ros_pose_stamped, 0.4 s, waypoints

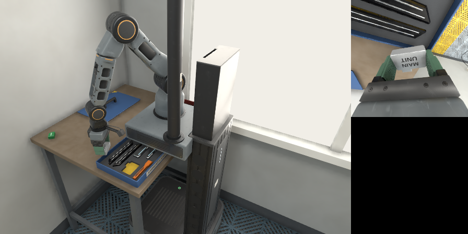R 232 294 904, 1 0 -100, -45 89 0, 69. Base. Camera -450 857 1606, 41 -73 -55, -87 -49 1
pose: {position: {x: 0.2315, y: 0.2938, z: 0.9042}, orientation: {x: -0.232, y: 0.973, z: -0.001, w: 0.003}}
gripper: {position: 0.0689}
base: {forward: 0.0000, left: 0.0000, turn_left: 0.000}

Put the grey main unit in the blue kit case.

pose: {position: {x: 0.1074, y: 0.2864, z: 0.8993}, orientation: {x: -0.029, y: 1.000, z: -0.001, w: -0.001}}
gripper: {position: 0.0592}
base: {forward: 0.0002, left: 0.0000, turn_left: 0.000}
